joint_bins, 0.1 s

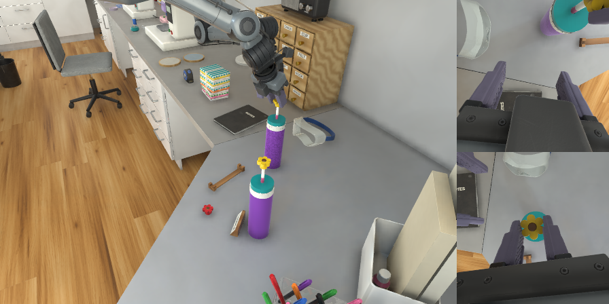R joints 92 19 -124 65 -30 27 -107, 645 -74 1096, 12 49 -86, 98 -22 0, 30. L joints 24 -10 -20 83 4 -94 -8, 576 19 1069, 23 -12 -96, -45 -89 0, 76. Torso joints 632. Base. Camera 996 -902 1567, -43 67 -61, 84 54 -1

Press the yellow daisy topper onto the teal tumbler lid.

128 128 128 128 128 128 128 143 128 128 128 128 128 128 128 205 128 128 128 128
